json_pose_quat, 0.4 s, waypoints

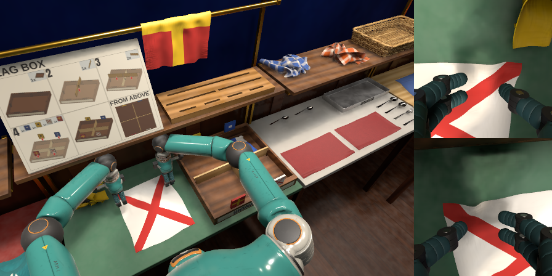R 601 -103 840, 5 1 -100, -100 1 -5, 36, tips 0 -27 146, 12 26 147, -12 26 146. L 604 102 840, 6 -1 -100, 100 -1 6, 36, tips 0 27 146, 12 -26 147, -12 -26 147. Base. Camera -80 83 1795, 61 -35 -71, -48 -88 2
{"right": {"position": [0.601, -0.103, 0.840], "rotation": [0.021, -0.703, 0.711, -0.014], "gripper": 0.036, "thumb": [0.000, -0.027, 0.146], "index": [0.012, 0.026, 0.147], "middle": [-0.012, 0.026, 0.146]}, "left": {"position": [0.604, 0.102, 0.840], "rotation": [0.023, 0.710, 0.703, 0.019], "gripper": 0.036, "thumb": [0.000, 0.027, 0.146], "index": [0.012, -0.026, 0.147], "middle": [-0.012, -0.026, 0.147]}, "base": [0.000, 0.000, 0.000]}

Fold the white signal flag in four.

{"right": {"position": [0.551, -0.110, 0.837], "rotation": [0.009, -0.703, 0.711, -0.002], "gripper": 0.024, "thumb": [0.000, -0.020, 0.145], "index": [0.012, 0.020, 0.146], "middle": [-0.012, 0.021, 0.146]}, "left": {"position": [0.554, 0.097, 0.837], "rotation": [0.013, 0.711, 0.703, 0.010], "gripper": 0.023, "thumb": [0.000, 0.020, 0.144], "index": [0.012, -0.020, 0.145], "middle": [-0.012, -0.021, 0.146]}}
